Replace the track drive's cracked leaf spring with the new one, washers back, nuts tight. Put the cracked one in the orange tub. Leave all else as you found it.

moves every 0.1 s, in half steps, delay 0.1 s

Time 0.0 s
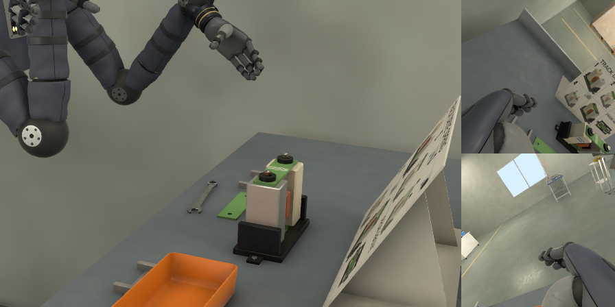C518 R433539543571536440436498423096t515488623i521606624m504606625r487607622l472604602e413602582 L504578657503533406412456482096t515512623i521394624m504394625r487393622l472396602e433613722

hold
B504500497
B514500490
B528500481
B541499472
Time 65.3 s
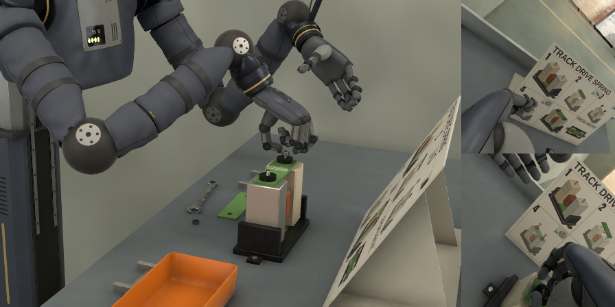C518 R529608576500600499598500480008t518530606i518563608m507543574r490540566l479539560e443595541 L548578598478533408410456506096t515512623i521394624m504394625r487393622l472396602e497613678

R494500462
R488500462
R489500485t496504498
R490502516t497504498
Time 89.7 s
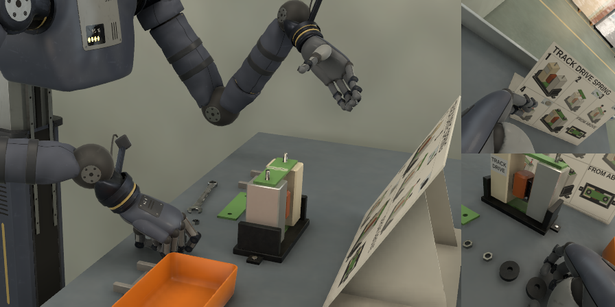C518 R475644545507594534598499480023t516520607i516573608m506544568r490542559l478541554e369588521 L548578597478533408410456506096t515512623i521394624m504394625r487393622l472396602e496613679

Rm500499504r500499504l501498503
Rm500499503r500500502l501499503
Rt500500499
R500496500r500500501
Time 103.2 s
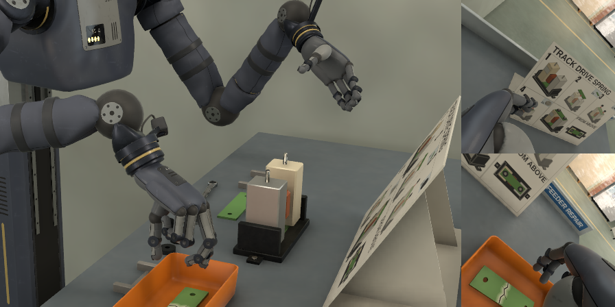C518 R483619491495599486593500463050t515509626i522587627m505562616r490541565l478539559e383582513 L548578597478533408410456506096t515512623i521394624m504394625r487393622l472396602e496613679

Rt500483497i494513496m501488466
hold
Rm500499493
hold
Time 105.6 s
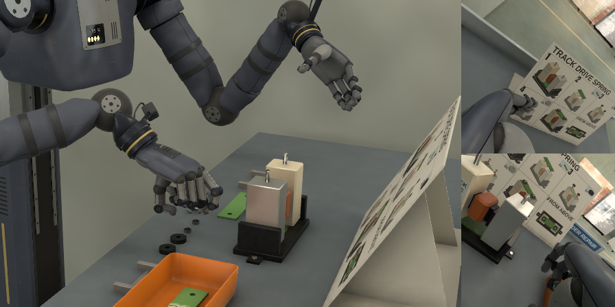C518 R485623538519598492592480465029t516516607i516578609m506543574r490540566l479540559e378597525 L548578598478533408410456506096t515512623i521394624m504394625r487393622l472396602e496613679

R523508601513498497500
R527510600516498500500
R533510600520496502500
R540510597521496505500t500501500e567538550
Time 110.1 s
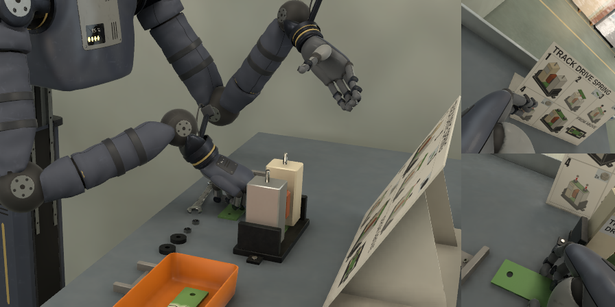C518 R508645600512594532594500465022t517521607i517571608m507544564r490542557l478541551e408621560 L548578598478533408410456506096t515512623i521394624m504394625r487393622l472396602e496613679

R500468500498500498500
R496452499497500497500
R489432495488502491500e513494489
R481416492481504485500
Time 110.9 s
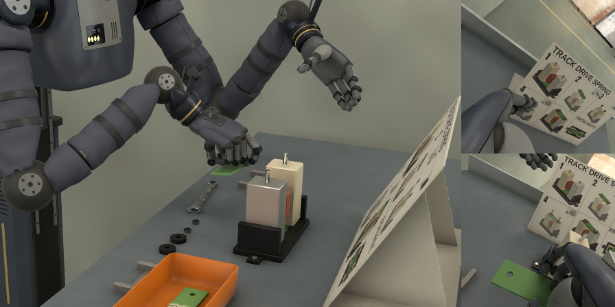C518 R505619595524596516592483464021t517521607i517571608m507544564r490542557l478541551e413619557 L548578598478533408410456506096t515512623i521394624m504394625r487393622l472396602e496613679

R526422436500500500500t500506498i501493497e551468462
R534432428507498506500t500504498i501495498e552462458
R544448420514498509500t500504499e546462461
R553468418520498513500m500500501
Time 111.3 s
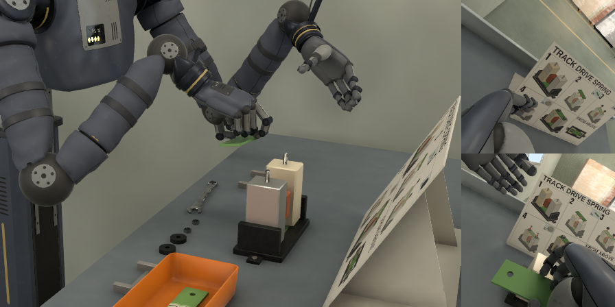C518 R510603582525596515591482464022t517521607i517571608m507545563r490543556l478542551e423613550 L548578598478533408410456506096t515512623i521394624m504394625r487393622l472396602e496613679

R557492420521498515500
R552510430520498513500
R535526452512500509500t500505498i501494498
R518532475505500503500t500506498i501493498m500500499
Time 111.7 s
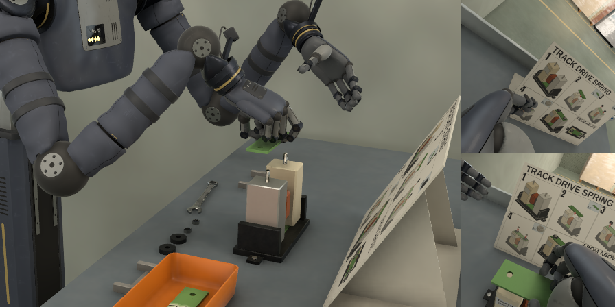C518 R521600566514594529593497464022t517521607i517571608m507545564r490543556l478542551e430606544 L549578597478533408410456506096t515512623i521394624m504394625r487393622l472396602e496613679

R506522493t500507498i501492497
Rt500504498i500495498
hold
R500500500
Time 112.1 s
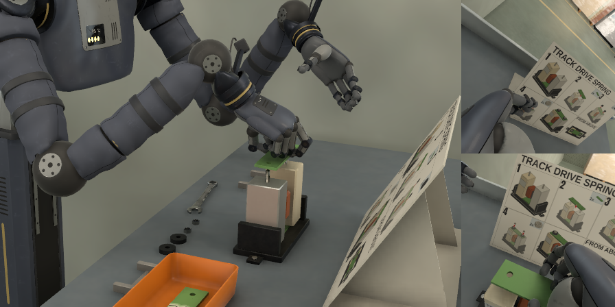C518 R523604563513594532593499464022t517521607i517571608m507545563r490543556l478542551e430606544 L548578598478533408410456506096t515512623i521394624m504394625r487393622l472396602e496613679

Rm500500501
R500504500t500503499
R498510502
R498512502
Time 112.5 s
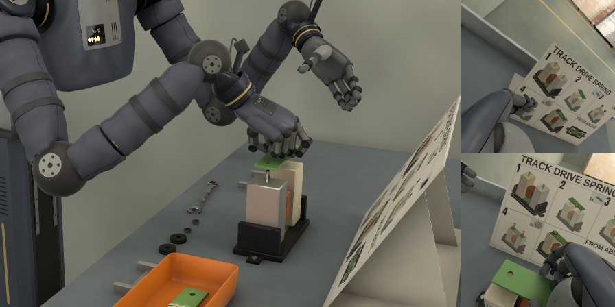C518 R523605563513594532593499464022t517521607i517571608m507545563r490543556l478542551e429606544 L548578597478533408410456506096t515512623i521394624m504394625r487393622l472396602e496613679

R500508500
R502506498
R502504500
hold
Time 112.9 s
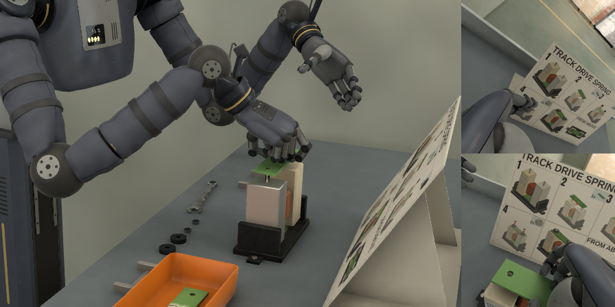C518 R523607563513594532593499464022t517521607i517571608m507545564r490543556l478542551e428607544 L548578598478533408410456506096t515512623i521394624m504394625r487393622l472396602e496613679

R499500504
R498502502500498500500
R496502501
R496502499
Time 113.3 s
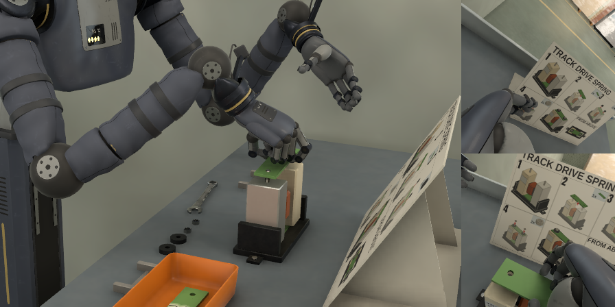C518 R523607563513594532593499464022t517521607i517571608m507545564r490543556l478542551e428607545 L548578597478533408410456506096t515512623i521394624m504394625r487393622l472396602e496613679

R498500498500502500500
R501500496
R503500497500498500500
R504502499
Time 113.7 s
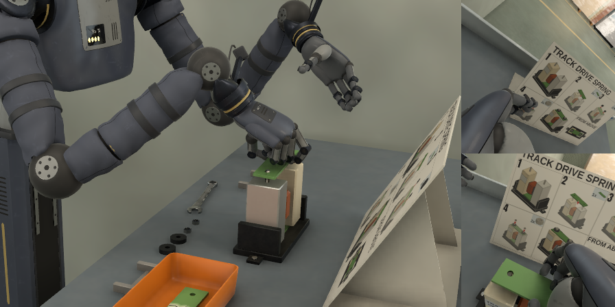C518 R523608563513594532593499464022t517521607i517571608m507545564r490543556l478542551e428608544 L549578598478533408410456506096t515512623i521394624m504394625r487393622l472396602e496613679

R502502500500500500500t500504499i501494498
R500502502500502500500t500506498i501494498
R496502501t500505498i501495498m500500499
R498500502t500504498
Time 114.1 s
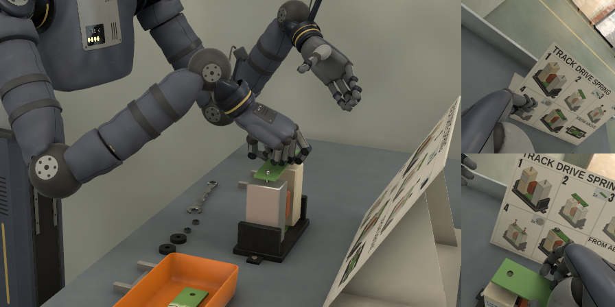C518 R523608563513594532594499465022t517521607i517571608m507545564r490543556l478542551e428608545 L548578597478533408410456506096t515512623i521394624m504394625r487393622l472396602e496613679

R500500500
Rm500500501
hold
hold
R500506500
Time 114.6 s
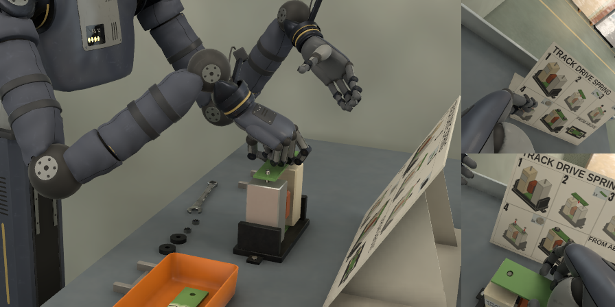C518 R523608563513594532593499464022t517521607i517571608m507545564r490543556l478542551e428608545 L548578597478533408410456506096t515512623i521394624m504394625r487393622l472396602e496613679

R500514500
R500518500
R500516500
R500510500
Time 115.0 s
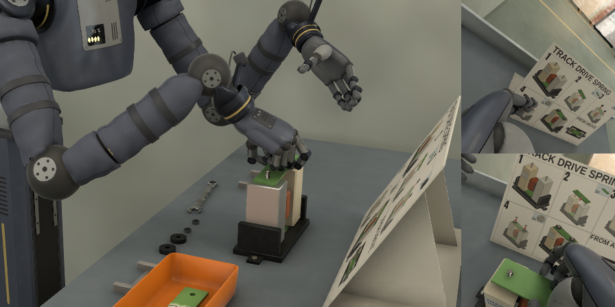C518 R523611563513594532594499465022t517521607i517571608m507545564r490543556l478542551e427609545 L548578597478533408410456506096t515512623i521394624m504394625r487393622l472396602e496613679

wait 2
Rt499502499i500497499
Rt500499500i500499500
Rt500498500i500501500
Rt500497500i500503500
Rt499496500i499505500
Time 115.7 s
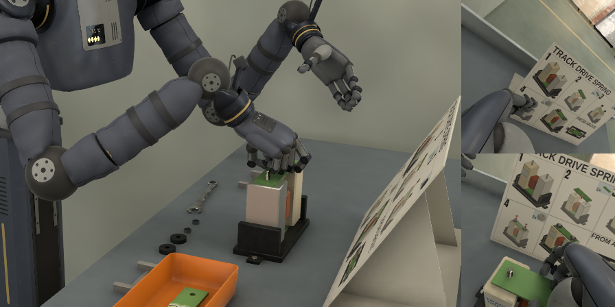C518 R523612563513594532593499464023t517520607i517571607m507545564r490543556l478542551e426609545 L548578598478533408410456506096t515512623i521394624m504394625r487393622l472396602e496613679

Rt499496500i499505500m500499504r500498503l501498502
Rm500498507r500499503l500499503
Rt500499500i500502500m500499507r500498507l501498505
Rm500500505l500499504
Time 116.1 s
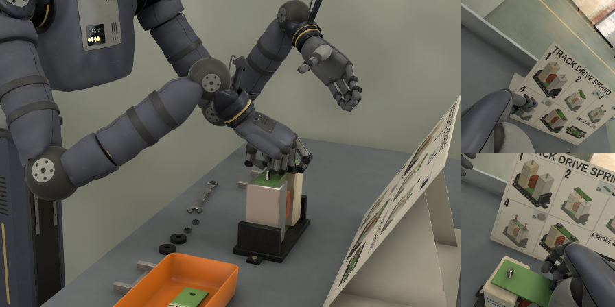C518 R523612563513594532593499464029t516516607i516577607m507544568r490542559l478541553e426609545 L548578598478533408410456506096t515512623i521394624m504394625r487393622l472396602e496613679

Rm500500503r500500503
Rm500500502r500500502l500500502
Rr500500502
Rl501500502
R498486500t500503500r500500501
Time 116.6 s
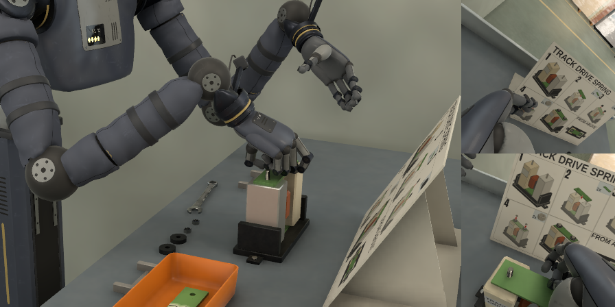C518 R523612563513594532593499465030t516516607i516578607m507544574r490541565l478540558e426609545 L548578598478533408410456506096t515512623i521394624m504394625r487393622l472396602e496613679

R494458501498500500500i500497499
R474448505491500496500t501507499i501493499m500500497r500500497l500500498
R443458508480498489500t501510498i502490498
R419480507472496488500t500500499i500500501m500500501r500500501l500499501
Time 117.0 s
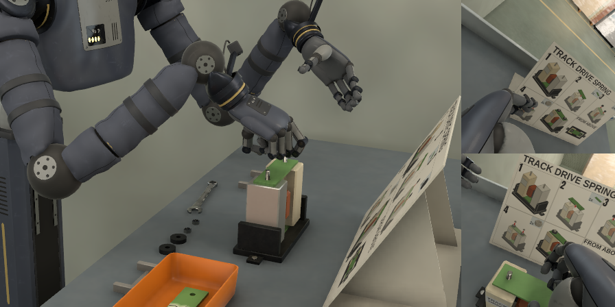C518 R520604563515595527593495465022t516521606i517573607m507544572r490541564l479540558e427607544 L549578597478533408410456506096t515512623i521394624m504394625r487393622l472396602e496613679

R407496502470496487500t500497500r500500502l500500502
R407514494474494490500r500500502
R414532483481494494500
R423548470492492498500
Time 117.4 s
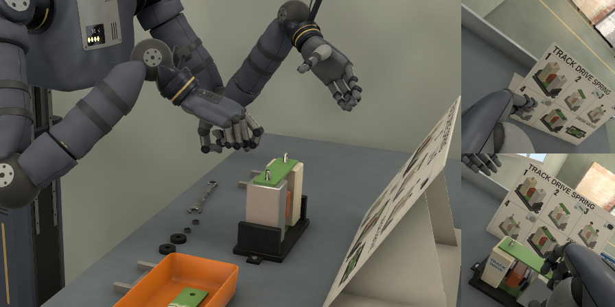C518 R500604562523597508593480470023t517520606i517574608m507544574r490541566l478539559e410611539 L548578598478533408410456506096t515512623i521394624m504394625r487393622l472396602e496613679

R431558460501492504500
R439564454510492508500
R446568449518492512500
R451568446522492513500
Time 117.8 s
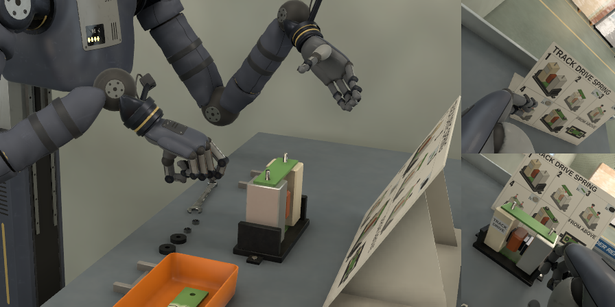C518 R486617553519597512596484475024t517520606i517574608m507544574r490540566l478539559e385608535 L548578598478533408410456506096t515512623i521394624m504394625r487393622l472396602e496613679

R454564447524492513500
R459554452524492513500
R466542462520494511500
R477526476513498507500
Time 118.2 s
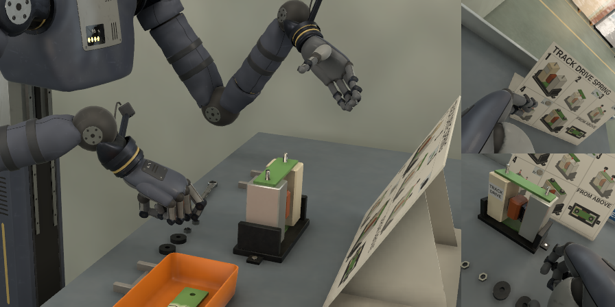C518 R476630543508595529598497480024t517520606i517574608m507544574r490540566l478539559e370600530 L548578597478533408410456506096t515512623i521394624m504394625r487393622l472396602e496613679

R490510492505500503500
R498502500502500500500
hold
hold
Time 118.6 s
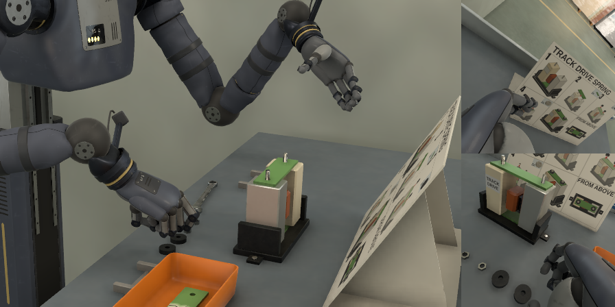C518 R474632541507594534598500480024t517520606i517574608m507544574r490540566l478539559e367597529 L548578598478533408410456506096t515512623i521394624m504394625r487393622l472396602e496613679

R504516509
R506532520
R506542520
R505542515
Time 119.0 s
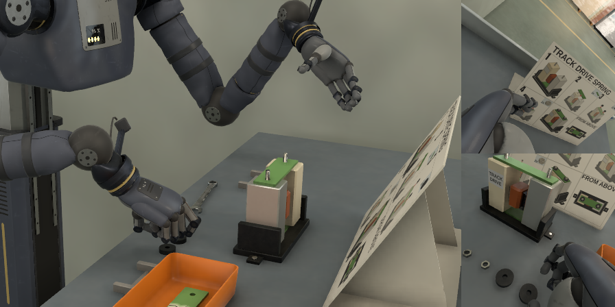C518 R475637544506594534598500480024t517520606i517574608m507544574r490540566l478539559e368599530 L548578597478533408410456506096t515512623i521394624m504394625r487393622l472396602e496613679

R502536509
R501528504
R500516500
R500506500
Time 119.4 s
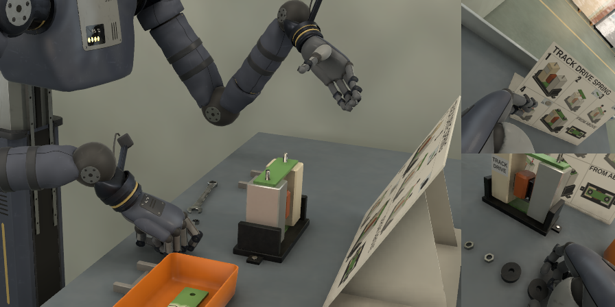C518 R475644545506594534598500480024t517520606i517574608m507544574r490540566l478539559e368602533 L548578597478533408410456506096t515512623i521394624m504394625r487393622l472396602e496613679

hold
hold
Rt500504500i500495500
hold
Rt500504500i500495500
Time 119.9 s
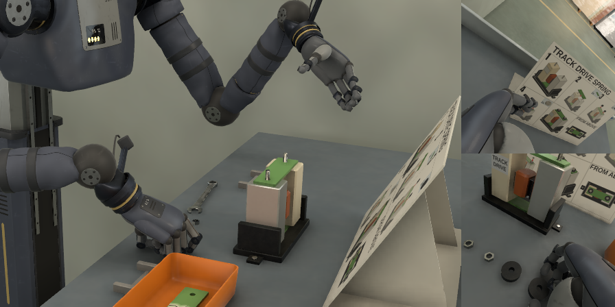C518 R475644545507594534598500480020t517522606i517571608m507544574r490540566l478539559e368602534 L548578597478533408410456506096t515512623i521394624m504394625r487393622l472396602e496613679

Rt500503500i500495500
Ri501495500
Rt501502500i501495500
Rt500500499i500498499
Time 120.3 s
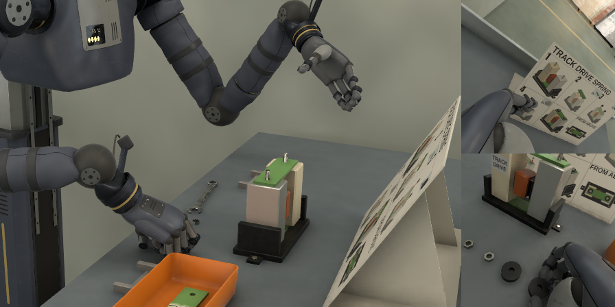C518 R475644545507594534598500480015t517525606i517566608m507544574r490540566l478539559e368602534 L548578598478533408410456506096t515512623i521394624m504394625r487393622l472396602e496613679

Rt500503499i500497498m500500498r500500498l501500498
Rt500506498i501495497m500500497r500500497
Rm500500497r500500497l501500497
Rt500507498i501492497m500500497r500500497
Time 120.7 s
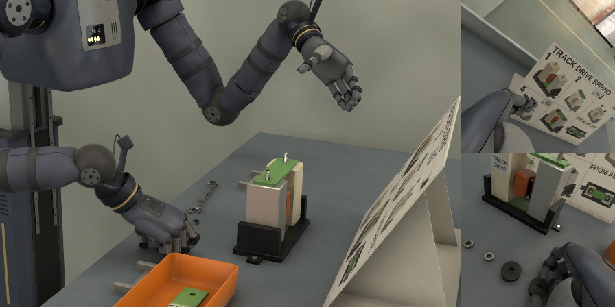C518 R475644545507594534598500480014t517526606i517566608m507544571r490540563l479540557e368602534 L548578598478533408410456506096t515512623i521394624m504394625r487393622l472396602e496613679

Rt500504499i501493498m500500497r500500497l500500498
Rt500502499i501495499m500500497r500500497l500500498
Rm500500497r500500497l500500498
Rr500501498l500501498
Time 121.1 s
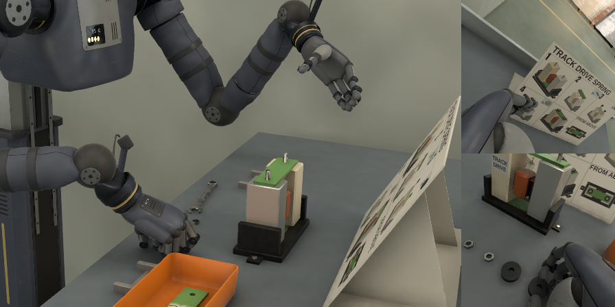C518 R475644545507594533598500480014t517526607i518566608m507544567r490540560l479540554e368602534 L548578598478533408410456506096t515512623i521394624m504394625r487393622l472396602e496613679

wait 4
R500494500
R500484500
R502468500498500498500
R505454505495500497500
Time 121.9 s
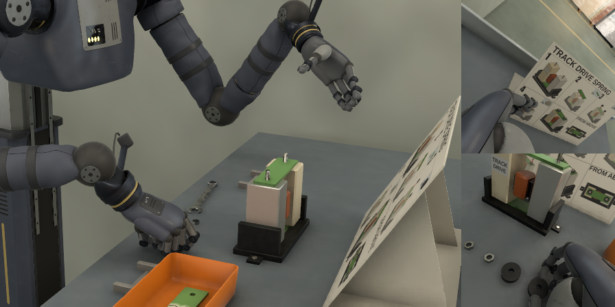C518 R475643545507594534598500480014t517526607i518566608m507544566r490541558l478541553e368602533 L548578597478533408410456506096t515512623i521394624m504394625r487393622l472396602e496613679

R519440516485500493500
R531432527476502489500
R542424534470504485500
R548418535470504485500
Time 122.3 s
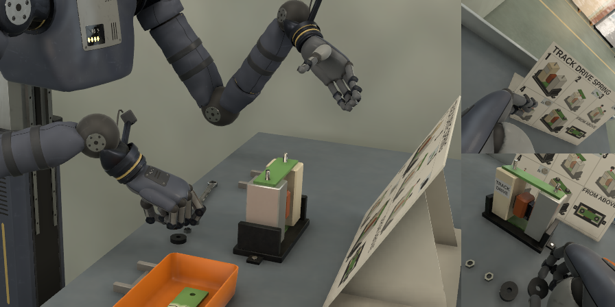C518 R479631548512596524598493480014t517526607i518566608m507544566r490541558l478541553e371603532 L548578597478533408410456506096t515512623i521394624m504394625r487393622l472396602e496613679

R553416530476502487500r500501500
R557416521484502490500
R565418512497500497500
R573424502509498504500
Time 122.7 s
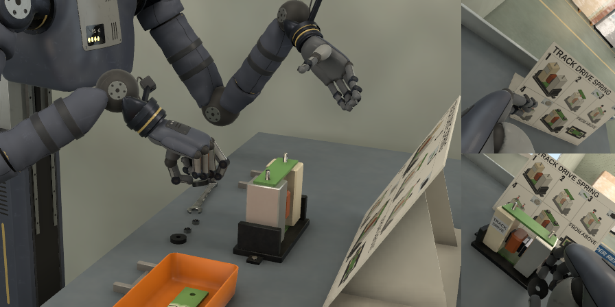C518 R491613553522597506596480480014t517526607i518566608m507544566r490542558l478541553e388608533 L548578598478533408410456506096t515512623i521394624m504394625r487393622l472396602e496613679

R580442489520498511500
R584460482528496514500
R579482477530496515500
R569500476528496514500t499503498
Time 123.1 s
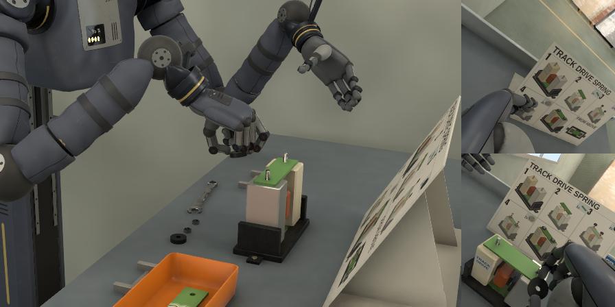C518 R507600552515597519597489479014t517526607i518566608m507544566r490542558l478541553e413603531 L549578598478533408410456506096t515512623i521394624m504394625r487393622l472396602e496613679

R547520484521498509500i501494497m500501499r500500499
R525530489509500504500t500504498i501493497m500501498r499501498l500501499
R507524495504500501500t500505498m500501498
Rt500503498i501495497m500500498l500501499
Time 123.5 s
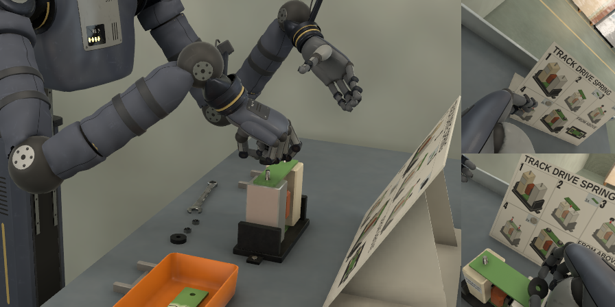C518 R518603549506594533598500481014t517526607i518566608m507545565r490542558l478541553e423601532 L549578597478533408410456506096t515512623i521394624m504394625r487393622l472396602e496613679

Rt499502499i500495498m500499500
Rm500499501r500500501l501499501
Rm500500502r500499501
R500504500498502500500t500502498r500499501
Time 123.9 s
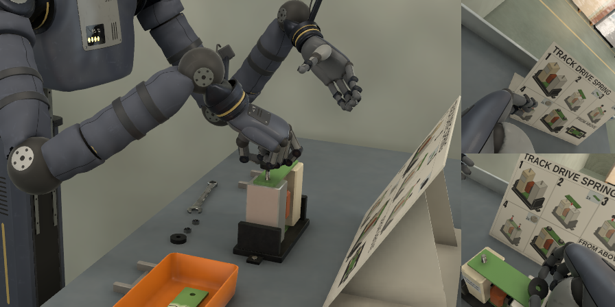C518 R518604549507594534598500481014t517526607i517566608m507544564r489543557l478542552e423601533 L548578598478533408410456506096t515512623i521394624m504394625r487393622l472396602e496613679

R500510498
R500514500
R500512500
Ri501495498
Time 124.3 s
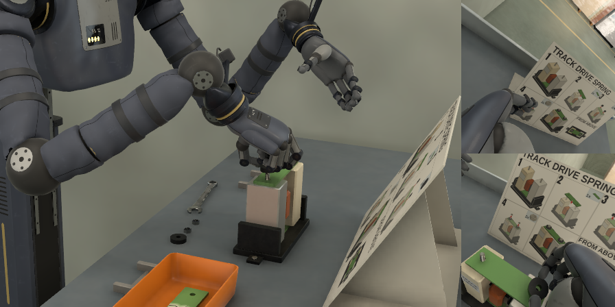C518 R518606549507594533598500480014t517526607i517566608m507545565r490542558l478541553e422602533 L548578598478533408410456506096t515512623i521394624m504394625r487393622l472396602e496613679

R500508500t499503499i501494498
Rt499504499i501493497m500500499r500501499l500501499
Rm500500498
Rt499506498i501491496r500501498
